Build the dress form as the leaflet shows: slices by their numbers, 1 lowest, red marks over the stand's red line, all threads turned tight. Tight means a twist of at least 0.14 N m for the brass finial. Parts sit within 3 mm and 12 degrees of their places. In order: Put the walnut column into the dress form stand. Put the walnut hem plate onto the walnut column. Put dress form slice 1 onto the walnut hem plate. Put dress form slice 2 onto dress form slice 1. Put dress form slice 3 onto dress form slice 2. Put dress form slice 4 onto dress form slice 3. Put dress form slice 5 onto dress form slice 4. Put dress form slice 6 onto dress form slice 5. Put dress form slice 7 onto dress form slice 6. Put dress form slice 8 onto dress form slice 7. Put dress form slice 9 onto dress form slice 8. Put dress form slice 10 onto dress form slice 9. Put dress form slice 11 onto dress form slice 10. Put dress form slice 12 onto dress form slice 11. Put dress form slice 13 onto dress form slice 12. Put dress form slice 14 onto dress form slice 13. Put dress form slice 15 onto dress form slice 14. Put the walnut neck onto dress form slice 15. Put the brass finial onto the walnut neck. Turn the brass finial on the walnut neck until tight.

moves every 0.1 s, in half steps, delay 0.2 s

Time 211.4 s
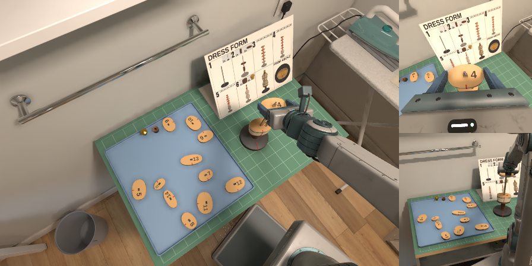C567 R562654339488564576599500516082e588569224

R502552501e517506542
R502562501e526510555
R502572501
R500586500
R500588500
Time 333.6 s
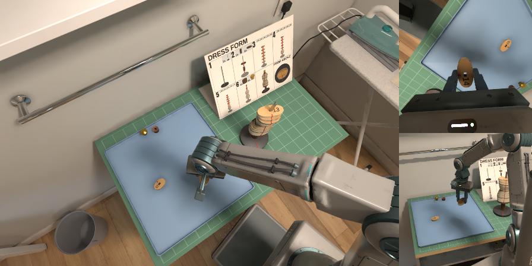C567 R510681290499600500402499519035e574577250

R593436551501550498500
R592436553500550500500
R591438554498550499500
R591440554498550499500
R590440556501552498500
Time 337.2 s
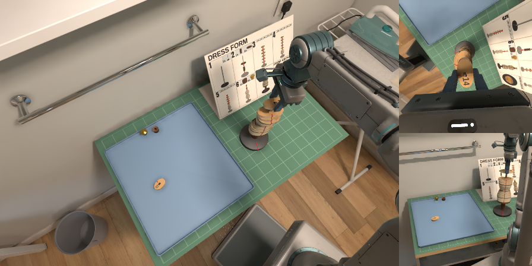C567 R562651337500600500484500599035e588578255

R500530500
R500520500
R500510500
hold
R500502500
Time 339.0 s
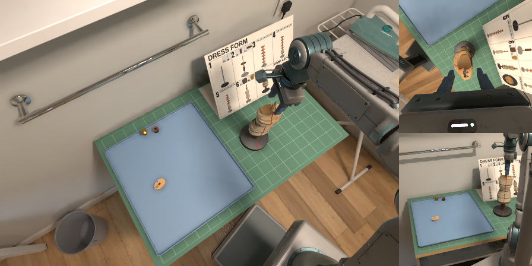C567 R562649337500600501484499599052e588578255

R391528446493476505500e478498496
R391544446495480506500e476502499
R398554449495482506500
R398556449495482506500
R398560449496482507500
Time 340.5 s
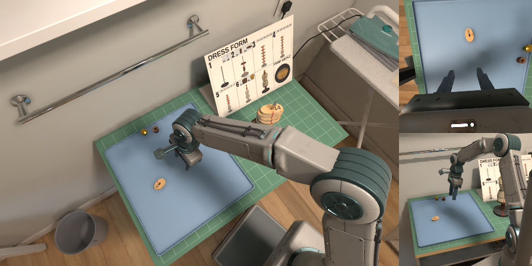C567 R486686299488598486438504579052e562590265

R428566464498486508500e454550526
R443558471498488508500
R457550479499490506500
R473538487500492504500
R486526493500494504500
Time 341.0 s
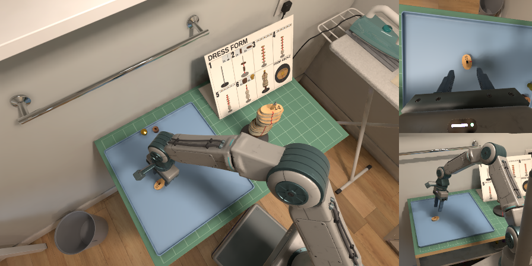C567 R467704290484597481428502569052e548603272

R496512498
R500504500
hold
hold
hold
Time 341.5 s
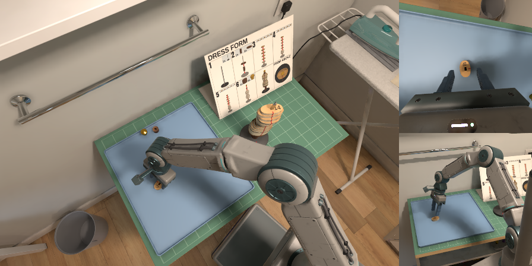C567 R464709288483597481426500567052e545607273

hold
R499508497500498500493
R498518495
R498528495
R497532496
R497534496
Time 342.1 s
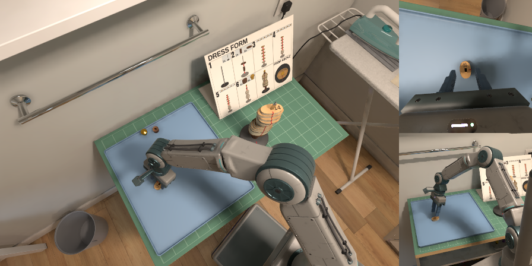C567 R464712287483597481425500566045e544608274

R499532497
R501524498
R500516500
R500510500
hold
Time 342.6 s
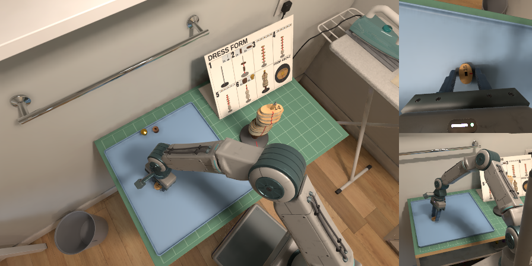C567 R463719287483597481425500566045e541612275

hold
hold
R500498500500500500460
R500498500500500500460
R500500500500500500460
R500500500500500500490
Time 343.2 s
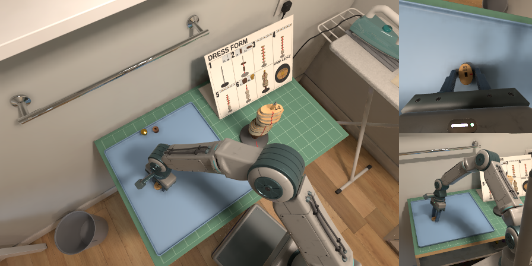C567 R463720287483597481425500566031e541612275

R500500500500500500490
R500500500500500500490
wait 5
R500478500
R502456501500498500500
R513442504504482500500e523472494
R530438508509466500500e534466495
R549432513512454499500e546458494
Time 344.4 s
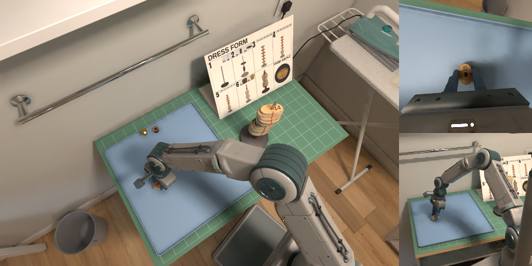C567 R463716287483597481425500566031e542610274

R565430517512446499500
R577430520512444499500
R581434522512444499500
R583434521510446498500
R584436524509446496500
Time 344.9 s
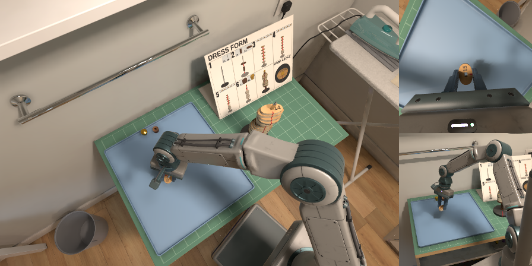C567 R477698291490598485404495529031e555599272

R586438525507446495500
R588440526506448496500e564468483
R588442526504448496500
R587442528504448496500
R585444527505448494500
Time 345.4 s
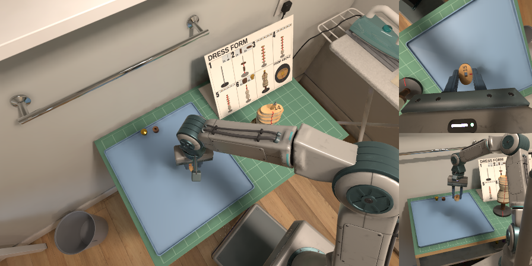C567 R500681297499599490402497479031e573588267

R585444527504448493500
R584446529501448494500
R583448530501450494500e544484475
R583448530501450494500
R583448530500450491500
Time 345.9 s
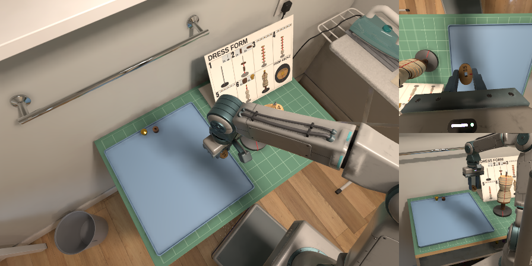C567 R523666304507600494424502436031e586580259

R581450531500450491500
R578452532497448492500
R577454534497448492500
R574454535496450489500e527498491
R566460533496452489500e525502499
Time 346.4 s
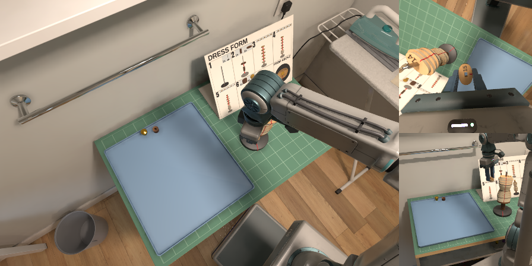C567 R545652312515599499461505408031e596577252

R556468535496456491500
R542476532496462491500
R530482529497468492500
R518490522498476495500
R508494515499486497500
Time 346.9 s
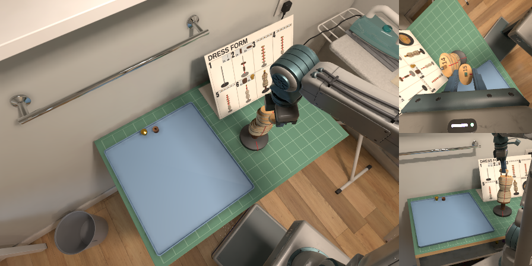C567 R562642322524597503506501400031e602577252

R501498507499492497500
hold
hold
hold
R500500513
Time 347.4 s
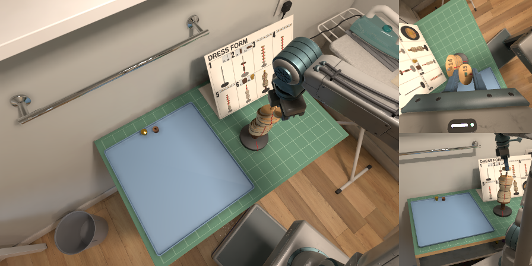C567 R563640325526597504516500401031e602578254

R499502529
R498506544
R499508551
R498512544
R499518533
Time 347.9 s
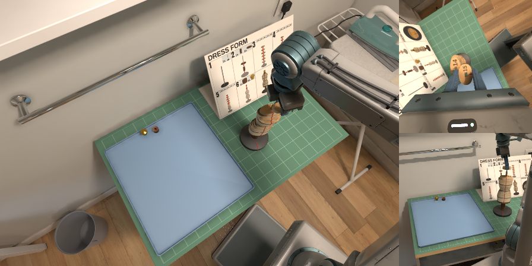C567 R563641330526597504516500401031e602581259

R500518518
R499518506
R500518500
R500516500
R500510500
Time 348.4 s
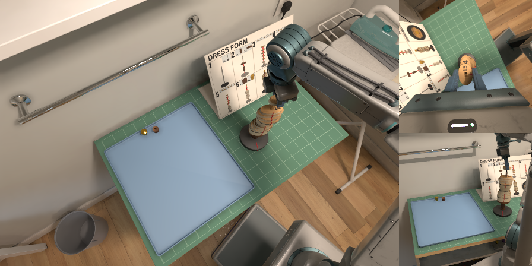C567 R563645338526597504516500401031e601585266

hold
hold
hold
R500506500e508504506
R500516500
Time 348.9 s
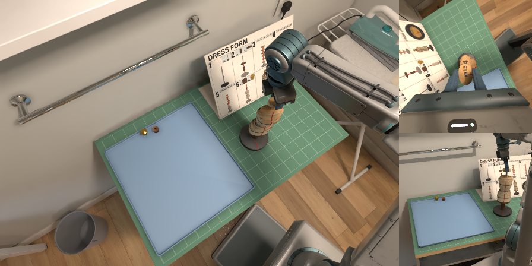C567 R563648338526597504516500401031e602585266

R500526500499502502500
R500532500
R500530500
R500526500
R500518500
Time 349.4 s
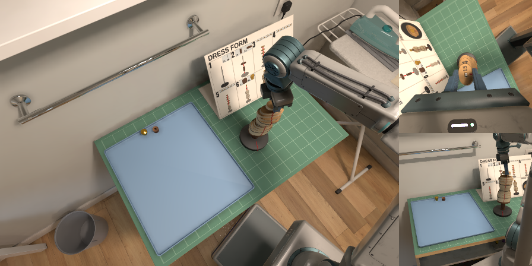C567 R563653338525597504515500401031e603587268

R500510500
R500504500
hold
hold
R500504500500500500517
hold
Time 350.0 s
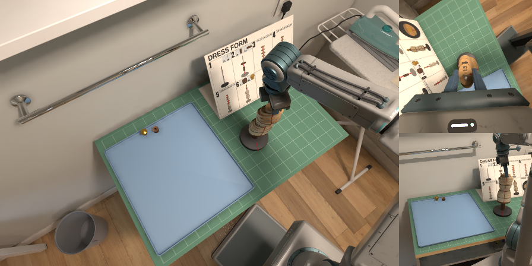C567 R563656338525597504515500401031e603587268

hold
hold
hold
hold
R486484497
R470470494500498500500
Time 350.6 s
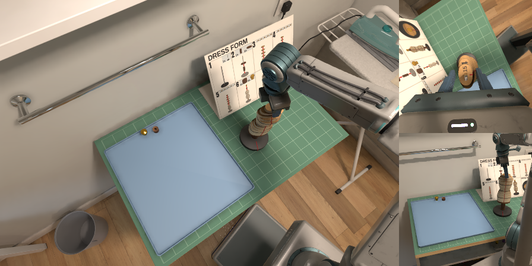C567 R563657338525597504515500401048e603587269

R447462494499488502500
R433466496496476503500
R415490500495462506500
R403516503494452508500e471532541
R396532506495448506500e465540547
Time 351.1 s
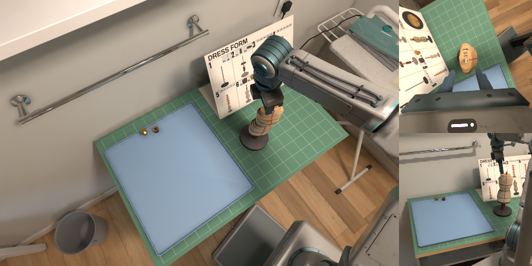C567 R553650337524597505524499403048e598587270

R395542508496448507500e459542547
R395548508499448506500e454544542
R400550508499450506500
R400552508499450506500
R399556510500450504500
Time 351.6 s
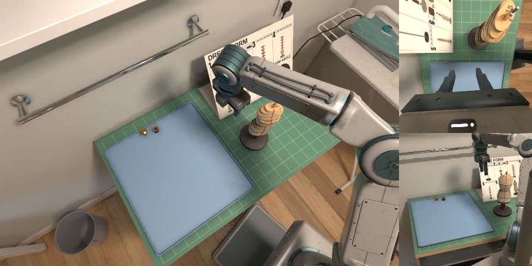C567 R526658338515598509565497424048e588598281

R399560510503450504500
R401560511503452504500
R403560510503452504500
R403564510504450504500e438564521
R405566511507450504500
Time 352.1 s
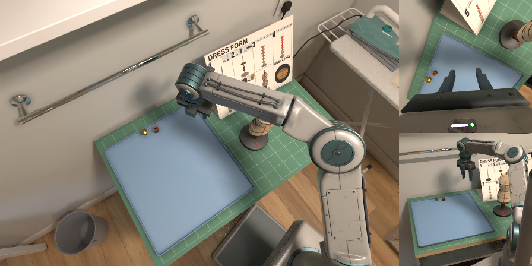C567 R499673341506599513592499462048e571612290

R408566510507452504500
R410566511507452504500
R414568511508452502500
R425566512509454500500
R436560508509458500500
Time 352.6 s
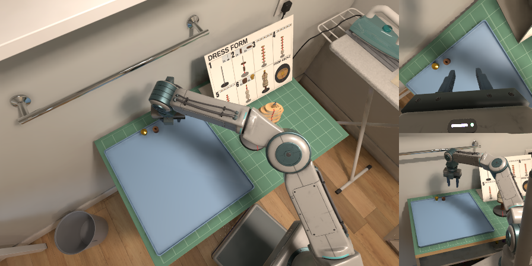C567 R473691343497598518600502507048e553629292

R452552507508464502500
R465544507508470502500
R479532505506478501500
R490520502504486502500
R496508503502494501500
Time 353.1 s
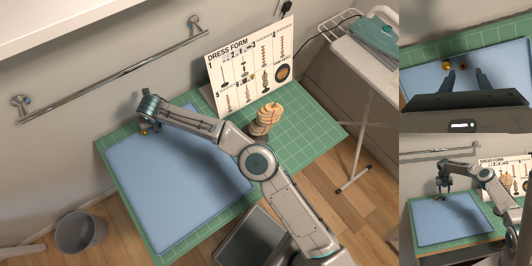C567 R457706345489597522591500543048e540643290

hold
hold
hold
hold
hold
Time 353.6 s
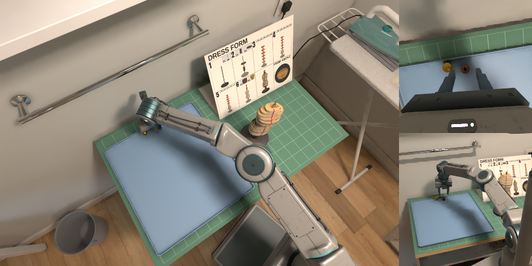C567 R456709346488597522588500548048e539645290

R499508502500500500491
R496518503
R496528503
R496532503
R498532504e499524502
R499530502e500524504
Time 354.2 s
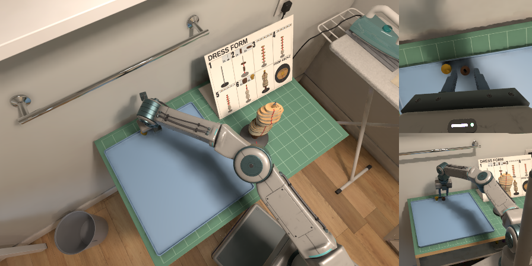C567 R455712346488597522588500548039e538647289

R499524502
R500518500
hold
hold
hold
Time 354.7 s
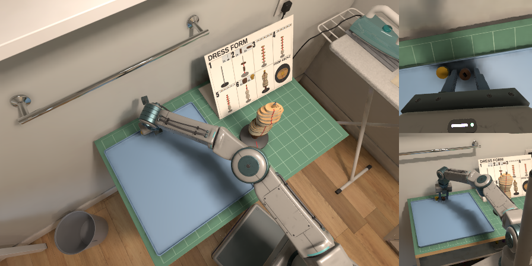C567 R455719346488597522588500548039e538652290

R500500500500498500500
hold
hold
R500500500500500500461
hold
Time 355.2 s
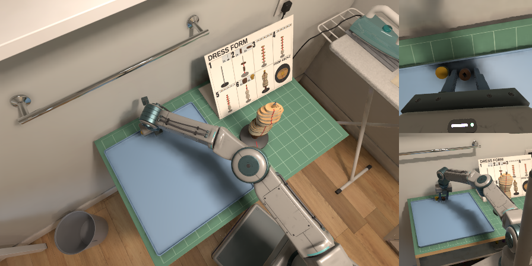C567 R455720347488597522587500549039e538652290

hold
hold
R500498500
hold
hold
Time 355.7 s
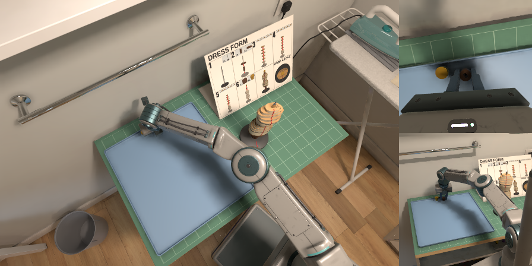C567 R455720347488597522587500549025e538652290

R500500500
hold
R500496500
R500478500
R503458499500504500500
R513442496495518502500
R527436491492534503500
R546432485487548503500
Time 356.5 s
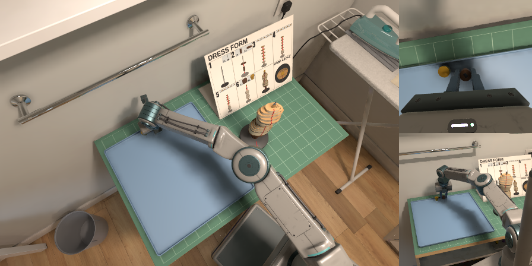C567 R455715347488597522588500548025e538650290

R563430480486554502500
R574430477487554500500
R580432475488554501500e572434512
R585434473489556499500
R589434475489556499500
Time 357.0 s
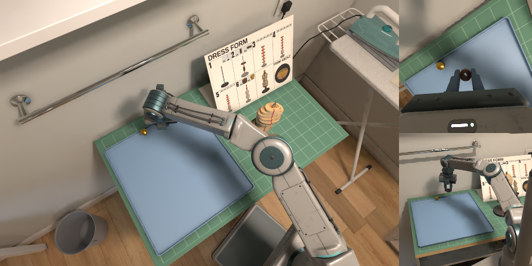C567 R468697342494598517600505508025e550633292

R589432473490556497500
R589434473490558497500
R591436474491558496500e567440482
R593436475491556496500
R595438476494556495500
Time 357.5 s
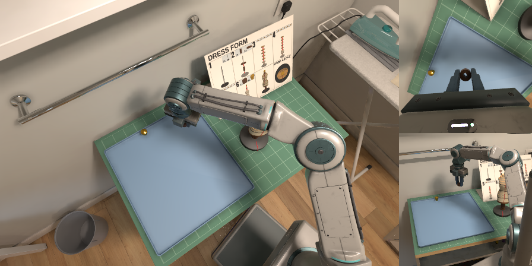C567 R492680335501599511590504456025e569614291

R595438476495558493500
R595438476495558493500
R596440478496558494500
R597440479497558492500e547452450
R597440481498558490500e540456451
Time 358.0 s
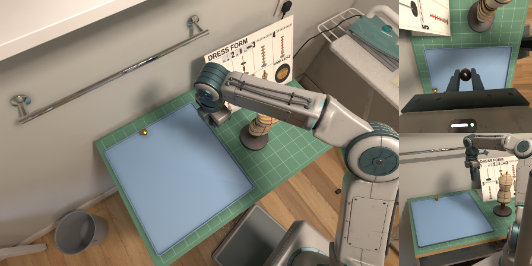C567 R517663329510599504555498416025e586598281

R595444485499558488500e534458450
R591446487501558489500e525462450
R584452493501556489500e520470456
R572460498501550489500e512478468
R558470504503542490500e505488480
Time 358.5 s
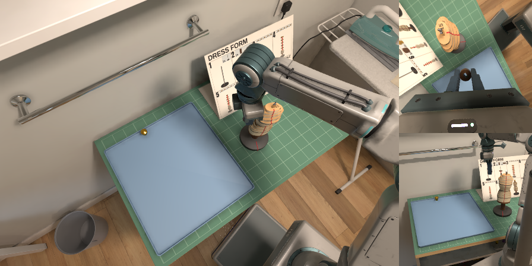C567 R542648324518598496504496400025e596586267

R545480509503534490500
R529488510502526492500
R515494510502516496500
R505500507501508498500
hold
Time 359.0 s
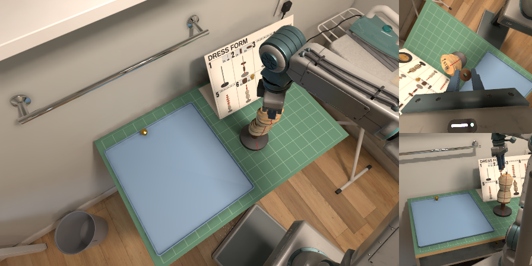C567 R556641325523597491467499406025e598583262

hold
hold
R506500510
R513500524500502500500
R520504537500506500500
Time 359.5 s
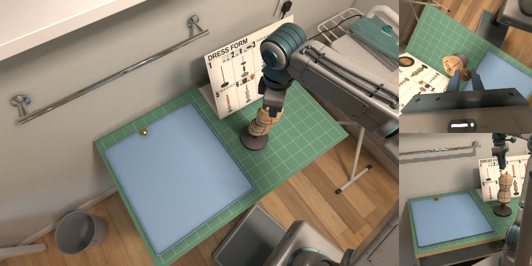C567 R557641326524597490464500407025e598583263

R523508543500508500500
R521514539500506500500
R514518529501504498500
R508520515
R503518504502502501500
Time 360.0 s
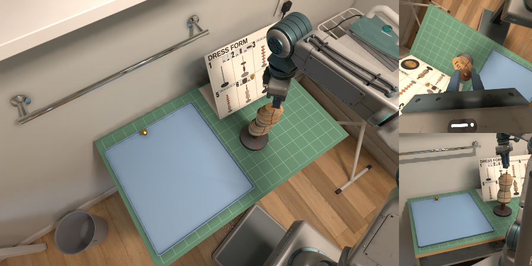C567 R562642335523597489459499409025e598587269

R500518500
R500516500
R500512500
R500504500
hold
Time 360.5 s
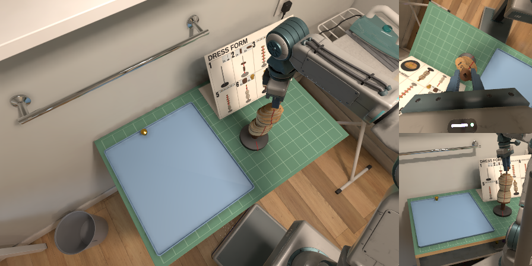C567 R563647337523597489458500409025e599588271

hold
R500506500
R500514500
R500522500e509506509
R500526500
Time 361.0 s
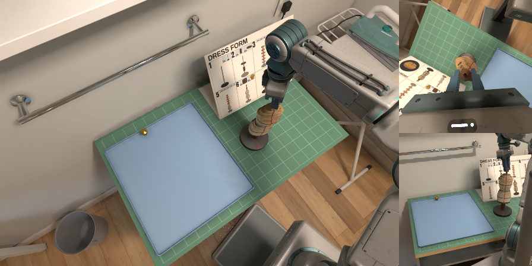C567 R563649337523597490458500409025e599589271

R500522500
R500514500
R500508500
hold
hold
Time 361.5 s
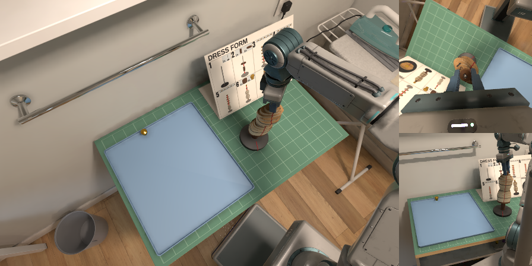C567 R563654337523597489458500409025e600590272

R500502500500500500517
hold
hold
hold
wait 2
R487486504
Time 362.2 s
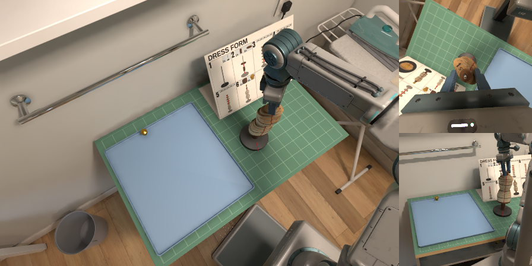C567 R563654337523597489458500409042e600590272

R472470511500498500500
R455464518499488502500
R441468520501474507500
R423486515501458512500
R408508510503446513500
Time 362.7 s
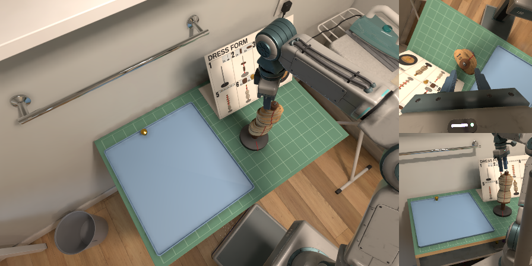C567 R556648340523597491464499407042e596591275

R398526507505442512500
R393536505505442512500e470526525
R394540503506442510500e466530528
R394546503507442508500e462532523
R393548500510444507500e458532522
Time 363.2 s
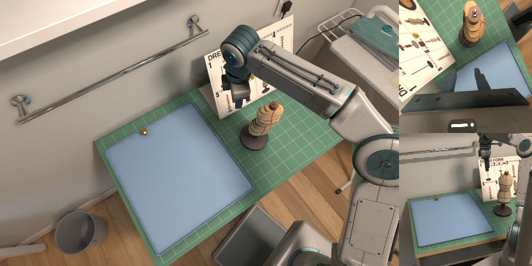C567 R530653342514599502513500401042e587597280

R394550498511444505500
R395550499512444504500
R397554500512444504500
R397556500513444502500
R398556498513444500500
